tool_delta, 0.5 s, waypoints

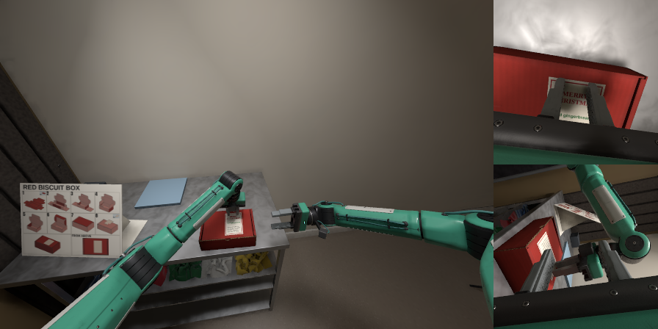R 105 509 421, -99 5 -10, -5 -100 -1, 60. L -65 592 535, -2 98 17, 100 1 8, 29. Base. Camera 1540, 0 52 85, 100 0 0

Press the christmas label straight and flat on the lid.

R501501500500500500500 L471499500500500500500 B500500500
